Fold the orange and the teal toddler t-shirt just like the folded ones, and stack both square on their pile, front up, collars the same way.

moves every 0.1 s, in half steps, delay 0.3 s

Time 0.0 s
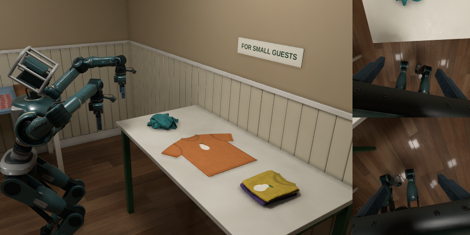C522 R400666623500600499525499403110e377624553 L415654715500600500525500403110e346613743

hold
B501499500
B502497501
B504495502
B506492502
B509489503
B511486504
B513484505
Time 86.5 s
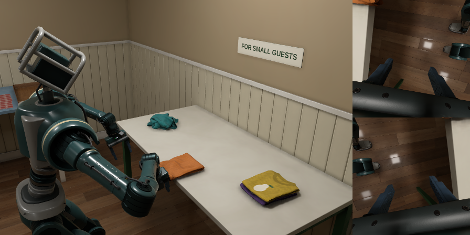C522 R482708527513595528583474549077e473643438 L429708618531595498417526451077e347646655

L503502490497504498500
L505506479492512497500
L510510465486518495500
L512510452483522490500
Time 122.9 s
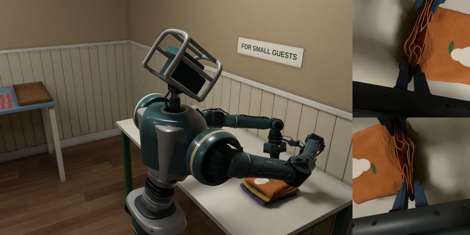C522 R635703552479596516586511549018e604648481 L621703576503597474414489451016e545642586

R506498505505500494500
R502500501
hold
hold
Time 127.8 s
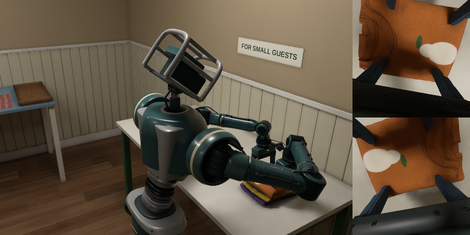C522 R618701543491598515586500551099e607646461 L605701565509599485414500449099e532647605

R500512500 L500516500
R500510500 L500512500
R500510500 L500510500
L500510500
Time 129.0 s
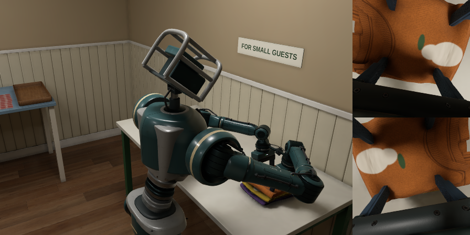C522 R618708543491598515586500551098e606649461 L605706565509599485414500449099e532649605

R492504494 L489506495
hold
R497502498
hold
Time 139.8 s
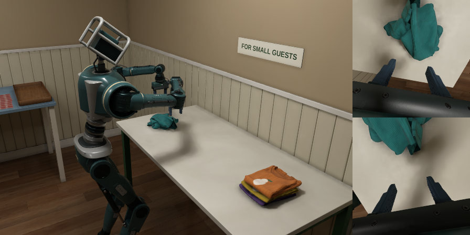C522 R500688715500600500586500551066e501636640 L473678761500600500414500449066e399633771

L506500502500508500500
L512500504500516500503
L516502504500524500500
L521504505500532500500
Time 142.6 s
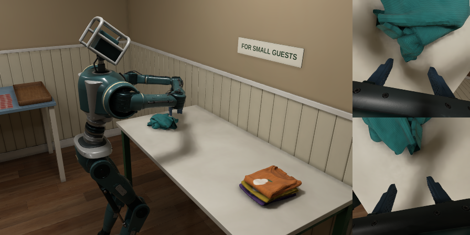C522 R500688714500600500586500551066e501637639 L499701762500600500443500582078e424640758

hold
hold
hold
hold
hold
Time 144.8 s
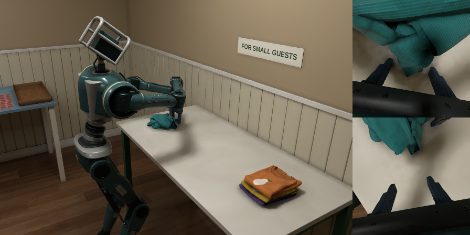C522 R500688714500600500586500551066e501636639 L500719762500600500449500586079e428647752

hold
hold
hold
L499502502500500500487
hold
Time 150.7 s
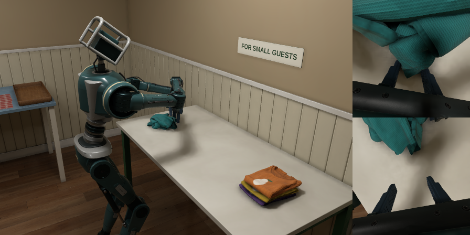C522 R500688714500600500586500551066e501636639 L500719762500600500449500586043e428648753

hold
hold
L499502502502500501490
hold
L499502502500500500497
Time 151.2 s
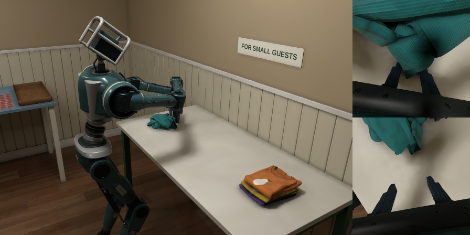C522 R500688714500600500586500551066e501636639 L500719762500600500449500586038e427648753

hold
hold
hold
L500500500502500501490
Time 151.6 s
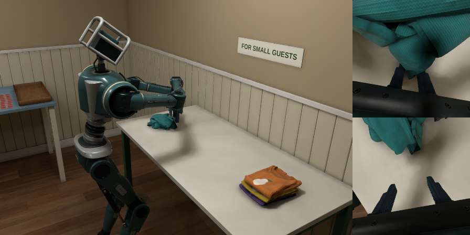C522 R500688714500600500586500551066e501636639 L500719762501600500449500586026e427648753

L500500500502500501490
L502502501500500500494
hold
hold
hold
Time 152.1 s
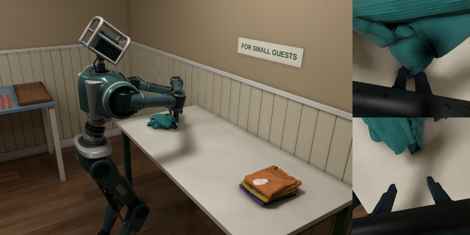C522 R500688714500600500586500551066e501636639 L500719762500600500449500586016e427648753

L500502500500500500494
L500502500500500500494
hold
hold
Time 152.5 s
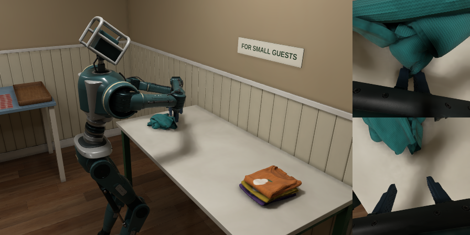C522 R500688714500600500586500551066e501636639 L500719762500600500449500586008e428648753

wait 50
R500496500 L499496502
R500484500e501484498 L499486502e501482498
R500468500e500468500 L501468498500500500490e504466498
R500456500e500458500 L501454498e503456500
R500448500e500452500 L501446498e500452503
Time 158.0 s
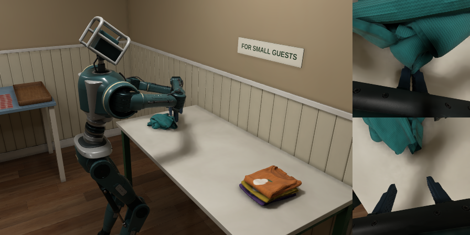C522 R500687714500600500586500551066e501636639 L500719762500600500449500586006e427648753

R500448500e500452500 L500446500e500452503
R500454500e500456500 L500454500e500456500
R500456500e500456500 L500456500e501456498
R500458500e500456500 L500458500e501456498
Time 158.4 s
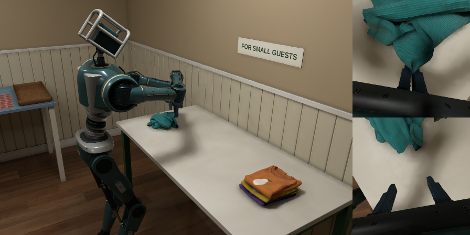C522 R500678714500600500586500551066e501628639 L500710762500600500449500586005e427639753

R500464500e501458498 L500464500e502458497
R500478500e501472498 L500478500e504472495
R500494500
hold
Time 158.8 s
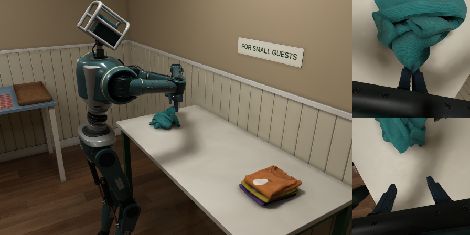C522 R500667714500600500586500551066e501618639 L500698762500600500449500586005e427629753

hold
hold
hold
hold
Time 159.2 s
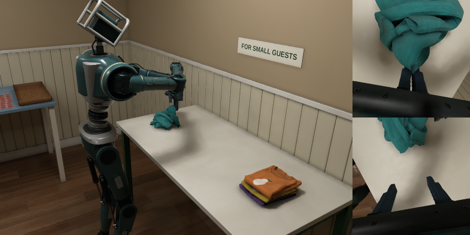C522 R500666714500600500586500551066e501614639 L500697762500600500450500586005e428625753

hold
R511496478504500501503 L501484498502500497500
R523492455509500504507 L500466497504504491500
R536488433511500508500 L499448492507508483500
R541486419515498511512 L498434489510508480500
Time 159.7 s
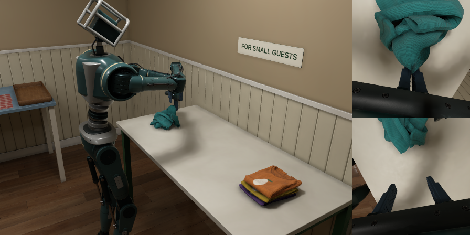C522 R500665714500600500586500551066e501614639 L500697762500600500450500586005e428625753

R544484416516500509500 L499428487510508480500
R542486417516500509514e524504389 L501428486510508480500
R541486423516500509500 L502428484508510479500
R538486426517500510504 L500426483508510479500
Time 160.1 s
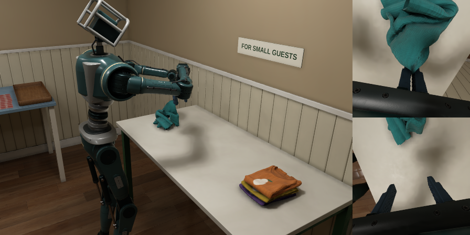C522 R507663701495599509586500551068e509617621 L500686760512599506453500588005e419621760

R535486431515500511500 L501424481510508480500e472470519
R535486431515500511505 L502420480510510480500e476468517
R531486436516500509500 L501420478508512479500e474470516
R529486439516500509504 L500420476505512479500
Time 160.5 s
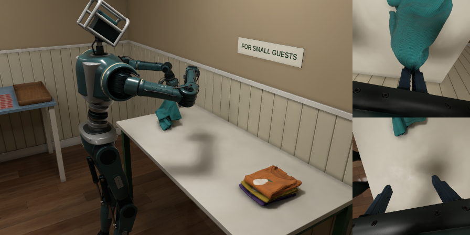C522 R517660682487596523586499551086e513618598 L500668756530595512460501592005e411616766

R529484442516500509500 L501416471505512479500
R528486444516500509504 L503414468505512479500
R527486445516500509500 L504412464505514479500
R523486448513500509505 L502410462505514479500
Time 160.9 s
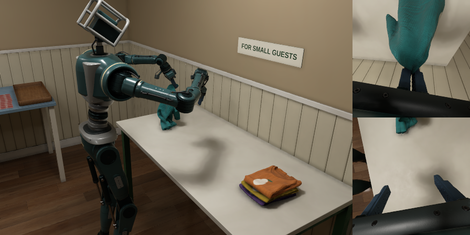C522 R523657669481593533586500551095e511619581 L500652752544589515467501594005e406610769

R522486452513500509500 L504410461504514478500
R522486456516500509504 L505410459504514478500
R520488458516500509500 L506410455505514479500
R518490461514500508500 L505412452505514479500
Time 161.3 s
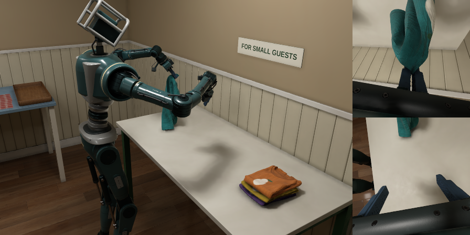C522 R529653656474586544586500551104e507619569 L500630743561578513478501598005e403605771

R519492467514500508500 L507414453502512480500
R517490473514498508500 L508416451501512481500
R513494475511500508500 L507420449500512483500
R515494476511500508500e494494488 L509420447500512483500
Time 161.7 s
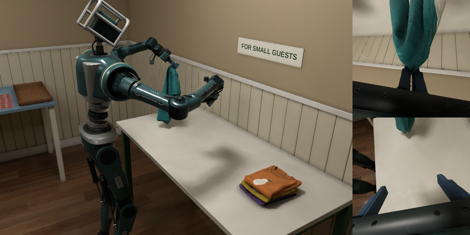C522 R534651647469578554586499551108e503618561 L501611733574567509488500599005e403600771

R514494478510500507500 L508422444500512483500
R512492479511500505500 L510422441500512483500
R510494483513500507500 L512424439500512483500
R508496486513500507500 L512428439500510483500
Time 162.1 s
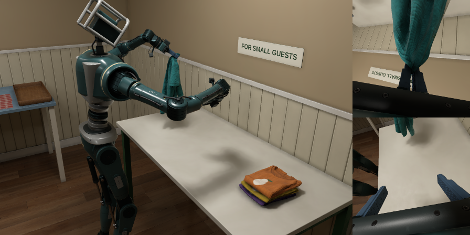C522 R537649642464571561586500551108e501618558 L503593722583556502497501600005e408594769

R505498489508500506500 L510440448499508487500e524468480
R504498495506500505500 L508456461500508490500
R501498498 L502476480
R500500500
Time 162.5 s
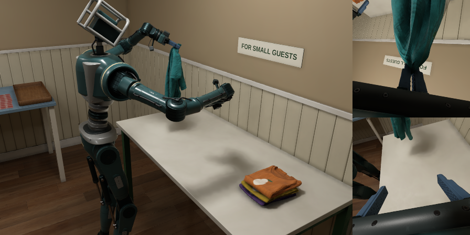C522 R539648638461564566586499551108e500619557 L505579710588547497504500600005e415587764

hold
hold
hold
hold
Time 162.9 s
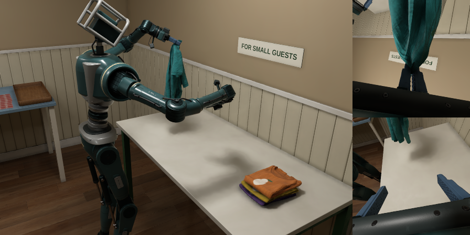C522 R539648637460561568586500551108e500619557 L506572704590543494507500600005e417584762

L500500500
hold
hold
hold
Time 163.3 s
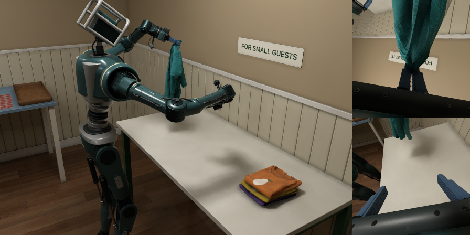C522 R539648637460561568586500551108e500619557 L506573705590543494507500600005e417584762

hold
hold
hold
hold
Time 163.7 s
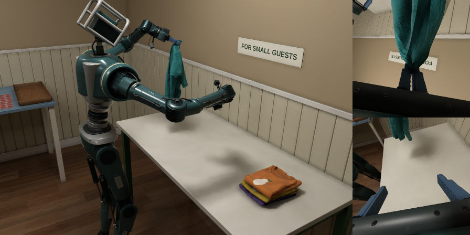C522 R539648637460561568586500551108e500619557 L506573705590543494507500600005e417584762

hold
hold
hold
hold
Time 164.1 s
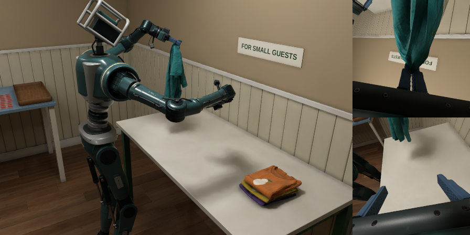C522 R539648637460561568586500551108e500619557 L506573705590543494507500600005e417584762

hold
hold
hold
hold
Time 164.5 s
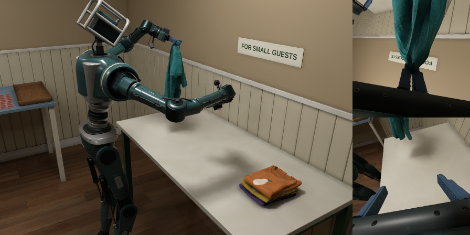C522 R539648637460561568586500551108e500619557 L506573705590543494507500600005e417584762

hold
hold
hold
hold
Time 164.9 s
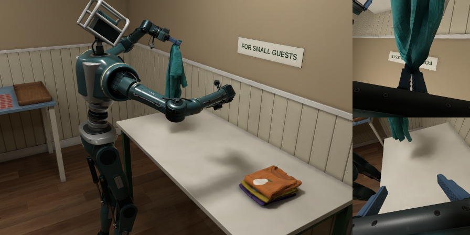C522 R539648637460561568586500551108e500619557 L506573705590543494507500600005e417584762

hold
hold
hold
hold
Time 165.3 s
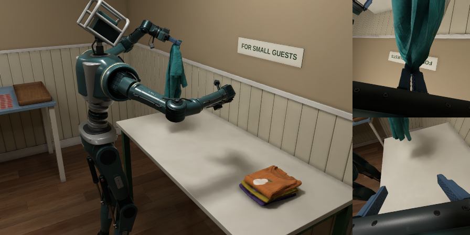C522 R539648637460561568586500551108e500619557 L506573705590543494507500600005e417584762

hold
hold
hold
hold
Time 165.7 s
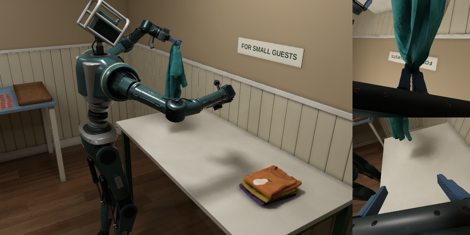C522 R539648637460561568586500551108e500619557 L506573705590543494507500600005e417584762

hold
hold
hold
hold
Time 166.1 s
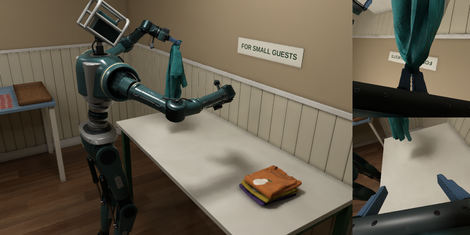C522 R539648637460561568586500551108e500619557 L506573705590543494507500600005e417584762

hold
hold
hold
R490510510498506496500 L503496502
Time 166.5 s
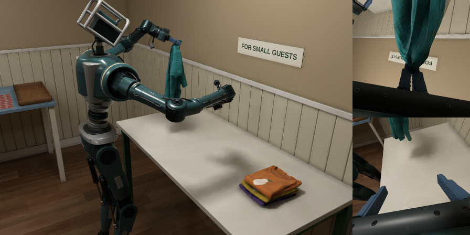C522 R539648637460561568586500551108e500619557 L506573705590543494507500600005e417584762

R479520519496516492494 L509492504
R470530525495524486500 L513488507
R463538530494528484494 L514486508
R461540534494530484500 L513486509
R463538535493530483495 L516486509
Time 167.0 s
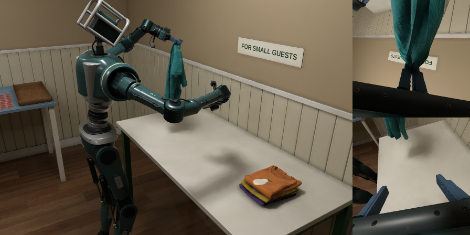C522 R537650640466564569589498546104e498619554 L507572705590543494507500600005e418584762

R464534536493530483500 L516486509
R465532534494530484495 L514486508
R465532534494532484500 L514486508
R468530534493532483495 L514486508
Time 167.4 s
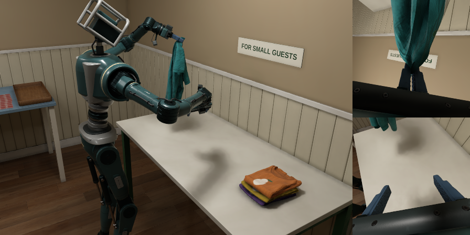C522 R528659648493571570596486523093e492617546 L511569707590543494507500600005e419583761

R470526535494530481500 L513486509
R475524534494530481495 L513488509
R480520535496532482500 L513488507
R484516536497532483500 L513490507
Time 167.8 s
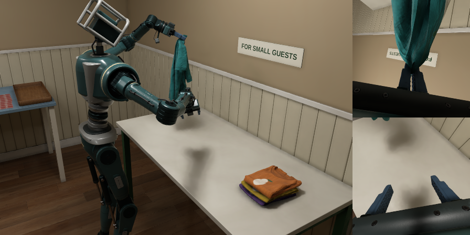C522 R520666655518573566596474502083e492618546 L514565709590543493507500600005e420581760

R485510538507528487500e508558550 L513490507
R482508542519522491496 L513488507
R481506543528518495500 L513488507
R478506544532514496500 L511488505
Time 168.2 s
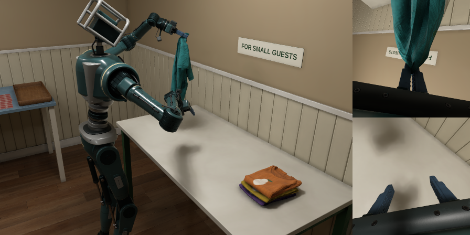C522 R515670663542570558590462481078e495630555 L517563711590543494507500600005e422580759

R481504543532514496500 L510490507
R482504542532514496497 L511490508
R481502543535514496500 L511490508
R482502542535514496500 L511490505
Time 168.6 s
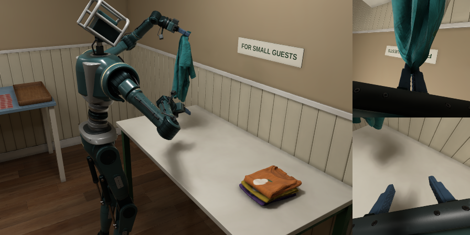C522 R511671672551558564586464464074e492643562 L519561712590543493507500600005e423579757

R482502539532514496500 L509490504
R483500537532514496497e452550532 L510490507
R485498538532514496500 L510492507
R485498538532512496500 L511492505
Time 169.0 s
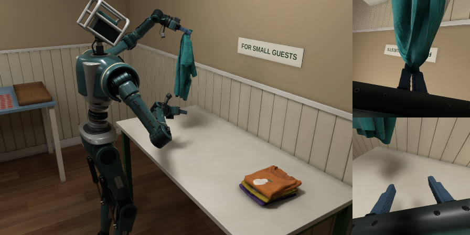C522 R506672682560537571580475445071e483656568 L522558714590543493507500600005e424578756

R483498537532512496500 L509492504
R484498536532514496500 L508492506
R487496528527512497500 L506494505
R490496520520508497497 L505494504
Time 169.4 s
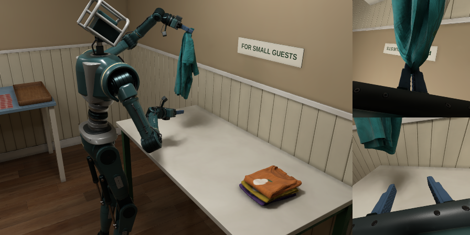C522 R503672691568518571573488433068e471667576 L524556715590543493507500600005e425578755

R495498511511504498497
hold
L500500500
hold
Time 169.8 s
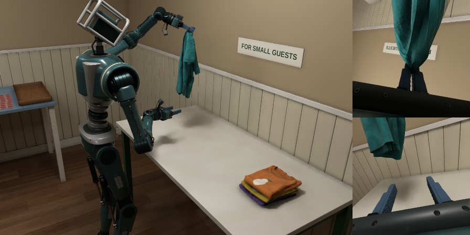C522 R500672697573504568568500427065e460674584 L525555716590543493507500600005e426577754

hold
hold
hold
hold
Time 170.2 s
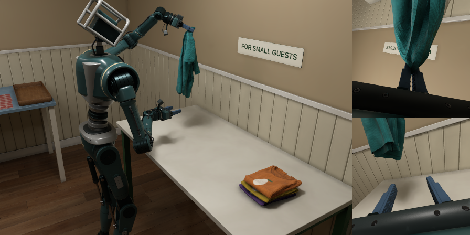C522 R500671697573503568568500426065e460674584 L525555716590543493507500600005e426577754

R503500500
hold
hold
hold
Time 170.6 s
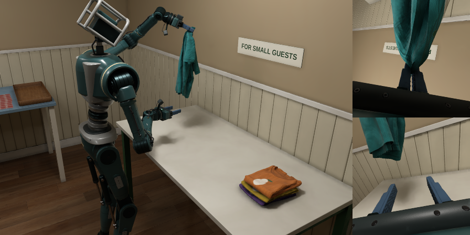C522 R500671697573503568568500427065e460674584 L525555716590543494507500600005e426577754

hold
hold
hold
hold
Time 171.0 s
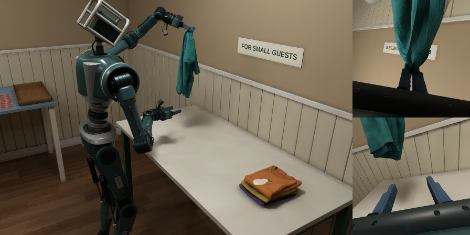C522 R500671697573503568568500427065e460674584 L525555716590543494507500600005e426577754

hold
hold
hold
hold
hold
